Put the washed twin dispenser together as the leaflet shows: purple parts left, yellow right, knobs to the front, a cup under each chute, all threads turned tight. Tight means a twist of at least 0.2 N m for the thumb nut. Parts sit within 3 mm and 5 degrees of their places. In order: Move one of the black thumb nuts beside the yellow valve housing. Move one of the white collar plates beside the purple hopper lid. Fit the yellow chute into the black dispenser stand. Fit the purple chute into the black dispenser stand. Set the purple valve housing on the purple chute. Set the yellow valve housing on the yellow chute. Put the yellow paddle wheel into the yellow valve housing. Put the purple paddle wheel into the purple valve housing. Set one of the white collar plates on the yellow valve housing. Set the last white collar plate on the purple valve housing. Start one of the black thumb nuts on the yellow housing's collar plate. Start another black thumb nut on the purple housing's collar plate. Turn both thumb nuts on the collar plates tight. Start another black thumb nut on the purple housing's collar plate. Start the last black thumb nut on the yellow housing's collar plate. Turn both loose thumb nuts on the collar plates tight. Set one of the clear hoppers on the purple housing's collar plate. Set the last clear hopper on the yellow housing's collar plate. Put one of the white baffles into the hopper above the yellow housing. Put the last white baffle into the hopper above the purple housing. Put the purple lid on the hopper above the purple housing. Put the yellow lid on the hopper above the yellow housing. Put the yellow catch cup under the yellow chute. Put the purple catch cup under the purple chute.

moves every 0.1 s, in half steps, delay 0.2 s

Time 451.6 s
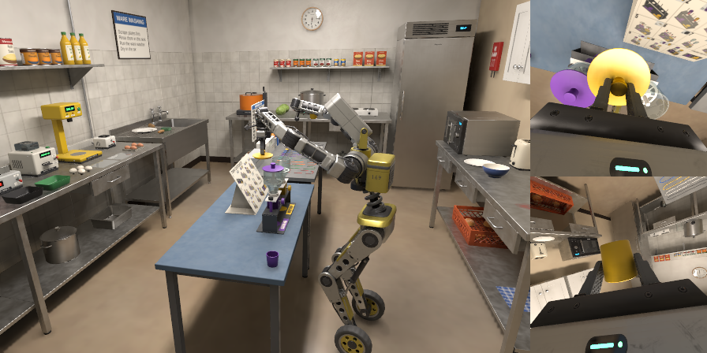C519 R583597859563541566428500569053e611593791 L499628719499600500518500598026e532596658

L576514568501504498500e516496538
L566514555500504500500
L550516537
L531516522
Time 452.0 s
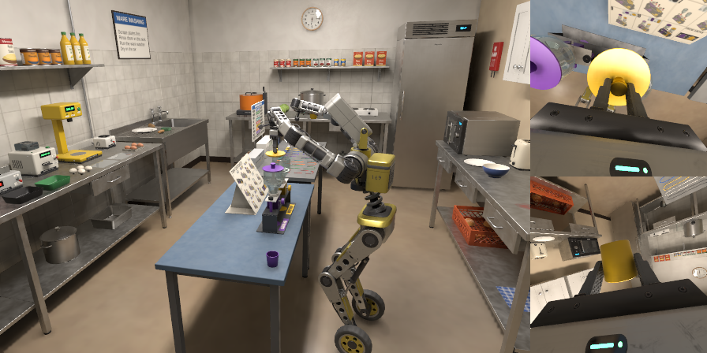C519 R583597859563541566428500569053e611593791 L516631734499600500522500598026e535595667

L513508510501500498500
L505502504
hold
hold
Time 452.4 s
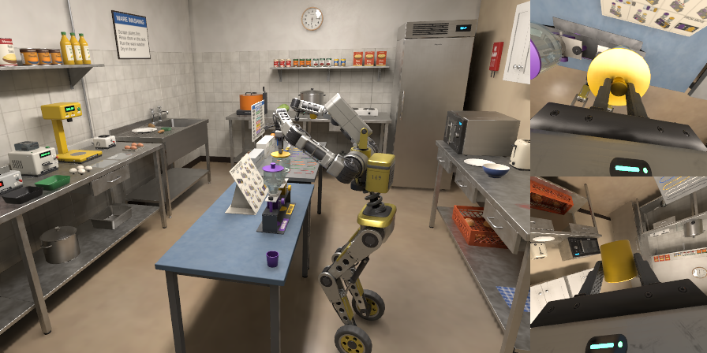C519 R583597859563541566428500569053e611593791 L520633737500600501522499598026e535595669

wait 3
L500512500
L502522501
L499528502
L499524502
